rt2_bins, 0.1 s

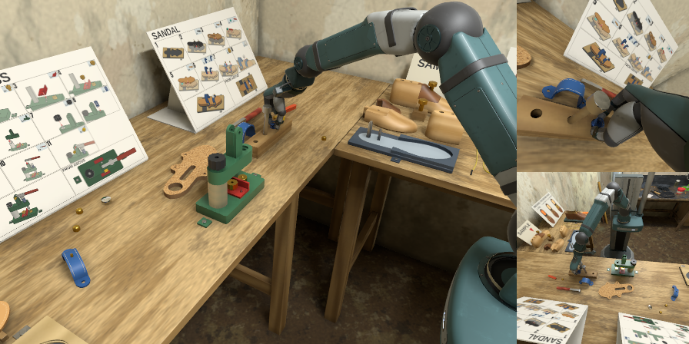R 688 -305 48, 0 0 -100, 89 -46 0, 6, tips 16 31 123, 16 61 124, 6 44 70. Base. Camera 217 602 554, 41 -73 -55, -86 -51 3

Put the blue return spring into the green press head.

0 128 128 128 128 128 128 255 128 128 128 128 128 128 128 128 127 128 128 128
